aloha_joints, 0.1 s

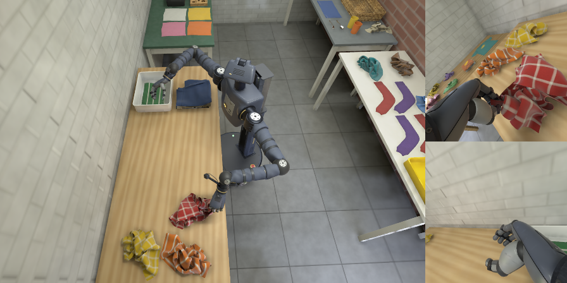R joints 95 82 -79 124 73 -48 95, 529 -255 262, 34 71 -62, 90 -43 0, 43, tips 15 18 124, 21 76 126, 4 76 125, -13 76 122, -28 79 109. L joints 96 89 -94 105 59 -71 65, 497 538 111, 6 -5 -100, -73 -68 -1, 0, tips 16 -46 121, 21 -59 126, 4 -54 124, -12 -51 122, -28 -53 109. Torso joints 588. Base. Camera 660 885 1423, -23 -48 -85, -90 44 -1
[1.679, 1.551, -1.636, 1.836, 1.033, -1.237, 1.141, 0.00, 0.016, -0.046, 0.121, 0.021, -0.059, 0.126, 0.004, -0.054, 0.124, -0.012, -0.051, 0.122, -0.028, -0.053, 0.109, 1.661, 1.437, -1.378, 2.172, 1.279, -0.831, 1.658, 0.45, 0.015, 0.018, 0.124, 0.021, 0.076, 0.126, 0.004, 0.076, 0.125, -0.013, 0.076, 0.122, -0.028, 0.079, 0.109, 0.588, 0.000, 0.000, 0.000]

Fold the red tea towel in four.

[1.706, 1.554, -1.592, 1.870, 1.053, -1.267, 1.082, 0.00, 0.018, -0.067, 0.110, 0.020, -0.040, 0.118, 0.004, -0.049, 0.121, -0.012, -0.051, 0.122, -0.028, -0.053, 0.109, 1.661, 1.437, -1.378, 2.173, 1.278, -0.831, 1.658, 0.45, 0.015, 0.018, 0.124, 0.021, 0.076, 0.126, 0.004, 0.076, 0.125, -0.013, 0.076, 0.122, -0.027, 0.079, 0.109, 0.588, 0.000, 0.000, 0.000]
